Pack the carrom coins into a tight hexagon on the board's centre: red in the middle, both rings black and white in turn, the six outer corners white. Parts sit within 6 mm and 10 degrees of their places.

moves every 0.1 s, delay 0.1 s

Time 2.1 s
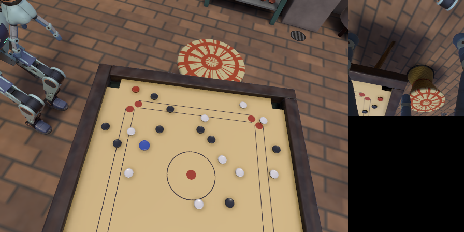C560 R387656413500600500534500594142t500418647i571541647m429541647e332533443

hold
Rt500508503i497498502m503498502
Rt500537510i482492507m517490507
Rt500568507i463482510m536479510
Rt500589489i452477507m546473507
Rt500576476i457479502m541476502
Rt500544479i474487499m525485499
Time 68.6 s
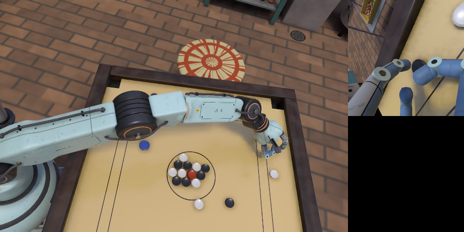C560 R612690333574564480438577517010t500500647i517509609m484510608e484630322

R500515500
R500513500
R499507499
R494504497500501500500
R488502494500502500500
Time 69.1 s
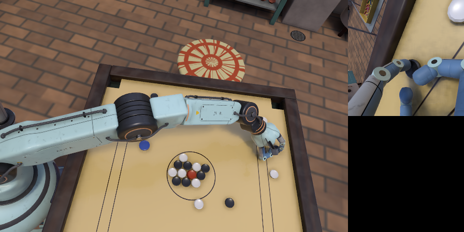C560 R611695333574564480438577518010t500500647i517509609m484510608e485632323

R476501488500504500500t500501499
R465501482500505500500
R458501479500506501500
R454501476500507501500t500502499
R452501475500508501500
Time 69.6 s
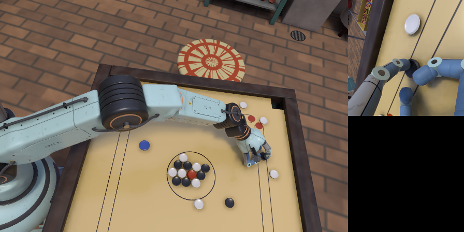C560 R592695323572564473441577523010t500499647i517509609m484510608e477608320

R452501475500508501500
R451501475500508501500t500502499
R452501475500508501500
R452501475500508501500t500503499
R453501476500507501500
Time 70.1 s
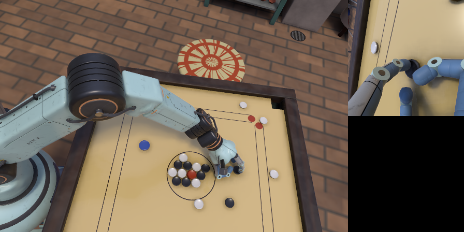C560 R569695311568564465444577531010t500500647i517509609m484510608e469593317

R454501477500507501500
R458501480500507500500t500502498
R464502484499506500500
R472502488499505501500
R481501492500504501500
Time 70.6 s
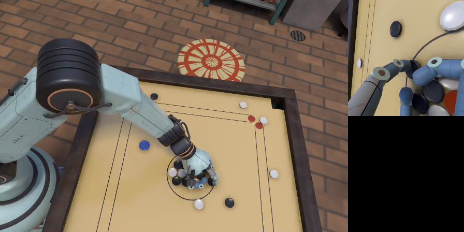C560 R546695300564564457448577536010t500501646i517509609m484510608e460583314

R489501496t500501500
R495501498
hold
hold
hold
R501495500
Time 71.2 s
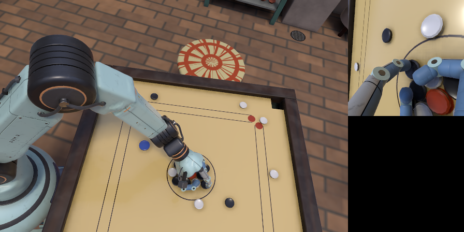C560 R542695298563564456448577538010t500500647i517509609m484510608e458581313

R501490499
R498488493
R495490484t500499501
R490493473500500501500
R487495466
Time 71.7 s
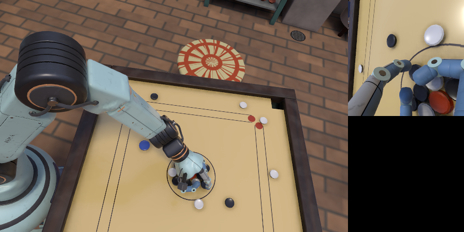C560 R541691295563564456448577538010t500501646i517509609m484510608e455578311

R488499470
R492501481
R496501491
hold
hold
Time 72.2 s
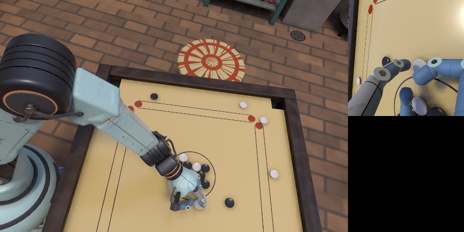C560 R536690282562565456447576538010t500500647i517509609m484510608e452575306

hold
R501509500
R500516500501500500500
R500514500
R499507501
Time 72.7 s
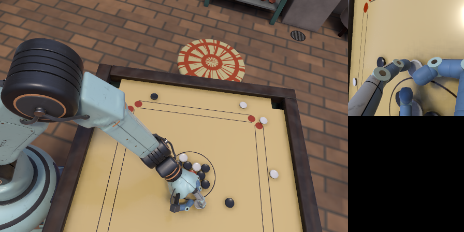C560 R536695282562565457447576538010t500500647i517509609m484510608e455577306

R495503504
R489502507
R481501512t500502499
R475501515t500502498
R475501517t500503498
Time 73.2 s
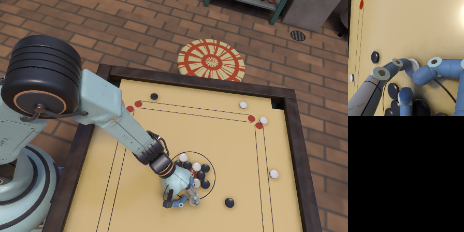C560 R528695287562565457448576538011t500498648i517509609m484510608e453575309

R479501516
R486501513
R492500509
R496501505t500503498
hold
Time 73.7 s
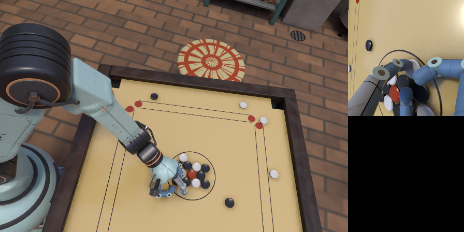C560 R522695293562565456448576538010t500499647i517509609m484510608e450574311

hold
hold
R500495500
R501489499
R508489498t500501500
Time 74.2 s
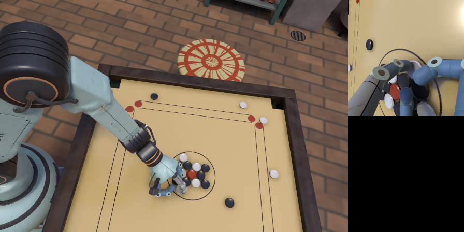C560 R521694293562565457447576538010t500501645i517509609m484510608e450573311

R518492496t500499501
R532492493
R544491490
R549494488t500499501
R551497488
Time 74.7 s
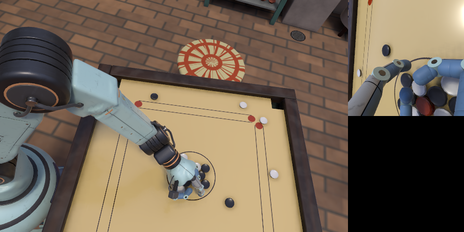C560 R540689289562565456447576539010t500501646i517509609m484510608e453576309

R550500488
R545503489
R534504492
R522503495
R511501498
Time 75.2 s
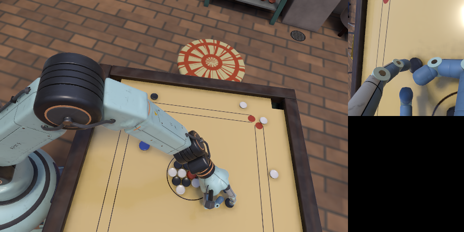C560 R560690284562566457447576539010t500500647i517509609m484510608e462584307

hold
R500500500
hold
R500502500
R500508500
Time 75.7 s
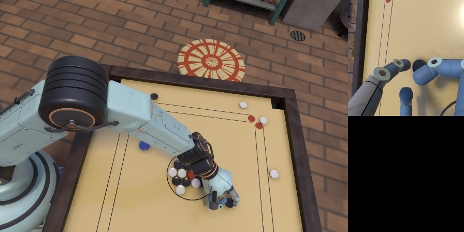C560 R562690284562565457447576538010t500500647i517509609m484510608e464585307

R500514500
R500512500
R499508500
R495504501
R489502503
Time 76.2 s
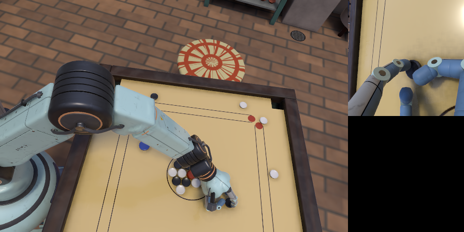C560 R561695284562565457448576539010t500499647i517509609m484510608e466588307

R479501504500499501500t500501499
R469501504500497501500
R461500505500497500500
R457500506500497500500t500502499
R460501507500497500500
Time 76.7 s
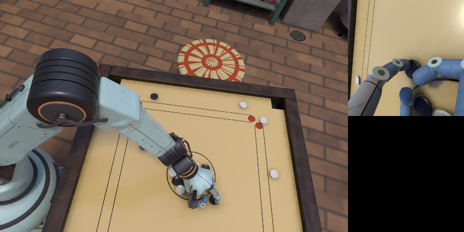C560 R544695287564565459446576536010t500499647i517509609m484510608e459580308

R465501508500498500500t500502499
R473501510500498501500t500502499
R481500511
R488501509500499500500
R494501506500499500500
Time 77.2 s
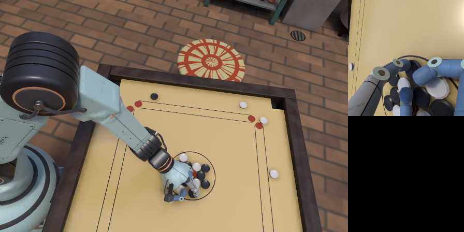C560 R531695291565565461445576534010t500500647i517509609m484510608e453576309

R497501503t500502499
hold
hold
hold
R501495499
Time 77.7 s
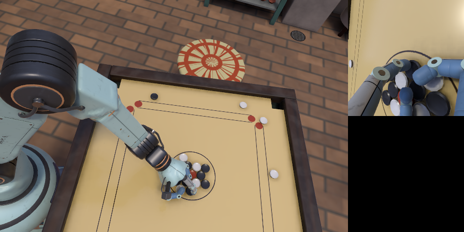C560 R529695292566565462444576534010t500500647i517509609m484510608e453575310

R500490501
R498490507500499500500t500501500
R494494517499497500500t500499501
R488496530499494499500
R483496542500492499500
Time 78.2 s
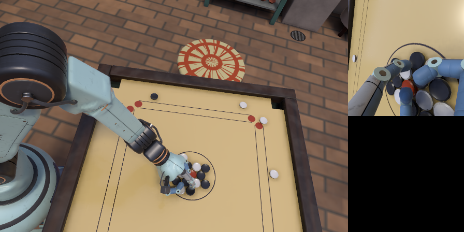C560 R528692297567565463443576531010t500501647i517509609m484510608e449573310

R482495548500491498500
R481495549499491498500
R480496550499490499500
R481497549500490499500
R481498549500490499500
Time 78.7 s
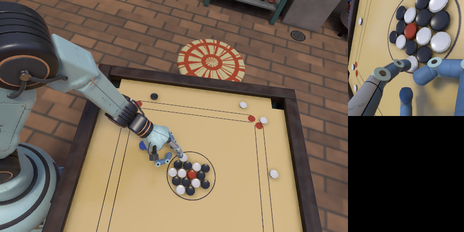C560 R517689324574562475441578520010t500501647i517509609m484510608e443570317

R481498550500490499500
R481499550500490499500
R481500549500491498500
R481501550500490498500
R481502549500490499500
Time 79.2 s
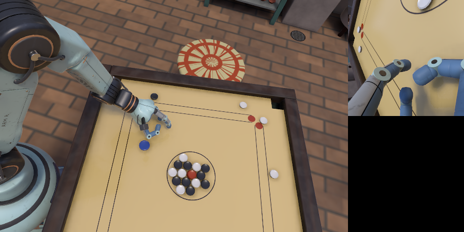C560 R506688351579560488441580509010t500501647i517509609m484510608e440571326

R481503549500490499500
R481503548501490499500
R482503548501491499500
R483503544500492498500
R487503533500493499500
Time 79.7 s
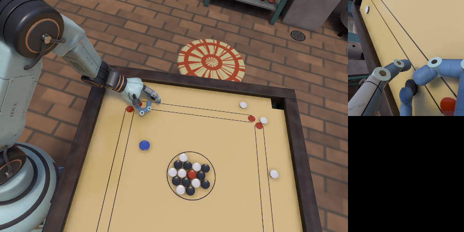C560 R496689378582558502442582499010t500501647i517509609m484510608e437574338

R492501520501495500500
R497500509
R499500503500499500500
hold
hold
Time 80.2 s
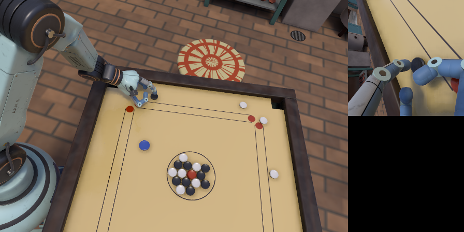C560 R493690385582557507443582496010t500501647i517509609m484510608e436576343

R500508499
R500514499
R500513500
R501508500
R504504496
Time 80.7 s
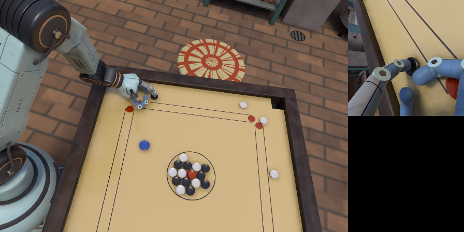C560 R493695385582557507443582496010t500500647i517509609m484510608e438579345

R509502491500501500500
R518501483500503500500
R527501475500504500500t500501499
R534501470500504500500
R538501466500505500500
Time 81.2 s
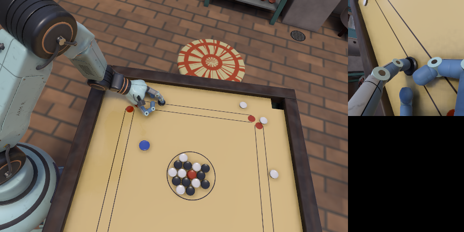C560 R504695375582557503443582499010t500499647i517509609m484510608e443579341

R538501465500505500500t500502499
R539501464500505500500
R537501462500505500500t500503499
R534501460500505500500
R529501459500505501500t500503498
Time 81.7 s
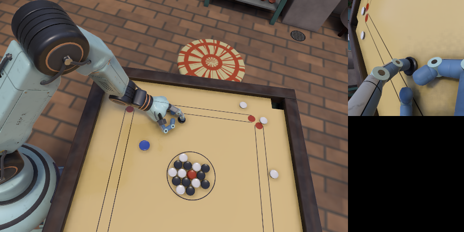C560 R522695358582557496443582504010t500499647i517509609m484510608e449580333

R523501460500505502500t500503498
R518501460500505504500
R513500460500504505500
R506501461500504504500
R501501461500504502500t500503499
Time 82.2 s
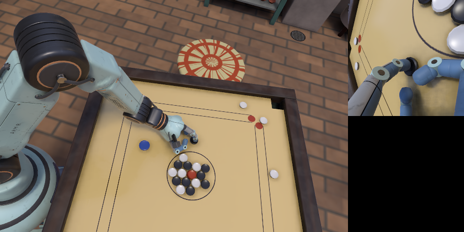C560 R533695337578561490439579509010t500500646i517509609m484510608e452578323

R496501466500503501500
R495501472500503500500t500504499
R495502481
R497502488
R498502494500501501500
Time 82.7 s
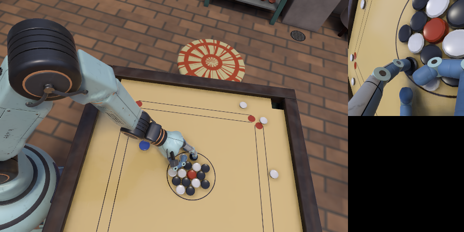C560 R531695322578562487439579512010t500499648i517509609m484510608e452576316

Rt500504497
hold
hold
R498501499
Rt500505497
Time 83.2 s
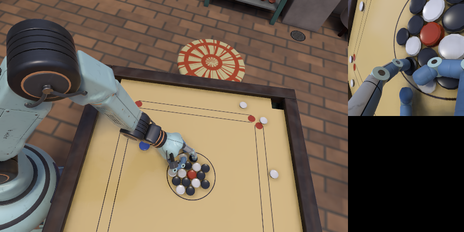C560 R531695321577562486439578512010t500499647i517509609m484510608e452576316

hold
R499501500
R499496500
R501491501
R505491505500499500500t500501500
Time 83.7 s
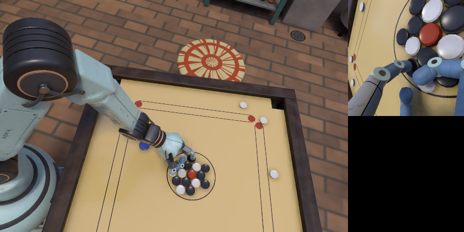C560 R530694321577562486439578512012t500503645i517509609m484510608e451575316

R511494512500498500500t500497502
R521495521500497501500
R529494530500495501500
R533494534500494501500
R535494536500493501500
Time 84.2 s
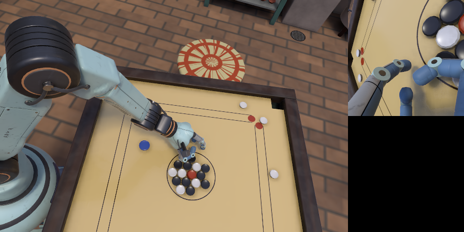C560 R540690332577563491437577509010t500501646i517509609m484510608e451576317

R535495536500493501500
R535496536501494501500
R535498537501494501500
R535499537500493501500
R536499536500493501500
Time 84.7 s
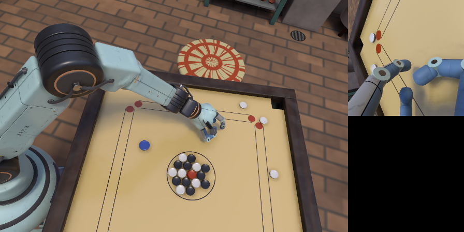C560 R559688352576565500435576501010t500501646i517509609m484510608e458583323

R536500536500493501500
R536501536500493501500
R535502535500494501500
R534502534501494501500
R531503531500494500500
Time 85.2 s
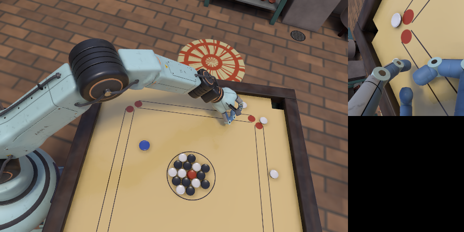C560 R578689372573567508433574493010t500501646i517509609m484510608e467597330

R523502523500496500500
R515502514500498500500
R507500506
R502500502500499500500
hold
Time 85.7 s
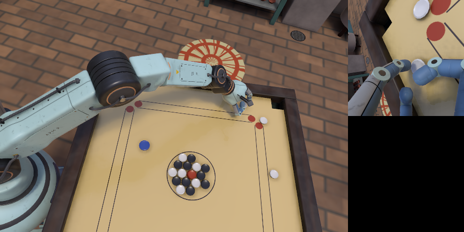C560 R587690381572568512433573489010t500501646i517509609m484510608e473610335

hold
R501508500
R501515500
R500514500
R499509499
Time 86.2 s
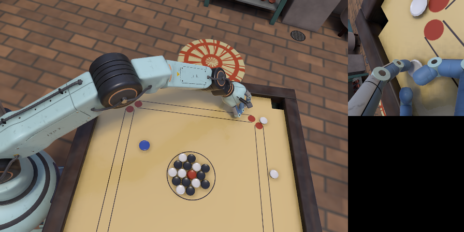C560 R587694381572568513433573489010t500501646i517509609m484510608e473612335

R497504494500502497500
R492502489501503495500
R484502481501504497500
R477501472500507499500
R472501464500509500500
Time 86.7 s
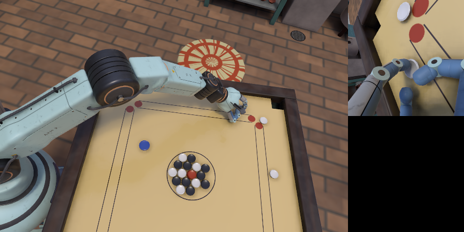C560 R582695375576564509436577494010t500499647i517509609m484510608e472608334

R470501459500510500500
R469501456500511501500
R469501456500511501500t500502499
R468501456500511501500
R468501456499512501500
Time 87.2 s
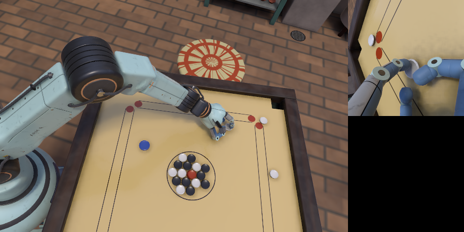C560 R564695350576564494436577507010t500499647i517509609m484510608e464591326

R468501456499512501500t500502499
R468502457500511501500
R469501461500510500500t500502499
R470501464499510500500t500503499
R474501471499509501500
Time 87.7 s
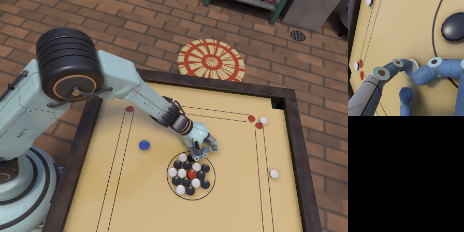C560 R549695329574564481438577518010t500500647i517509609m484510608e459583321

R479501478500507501500
R486501485500505501500
R492502491
R497502496
R499501499500501500500
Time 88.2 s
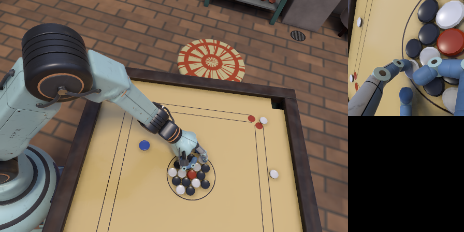C560 R540695320572565474440576523010t500500647i517509609m484510608e455579318

hold
Rt500502498
hold
R501496501
R502490502
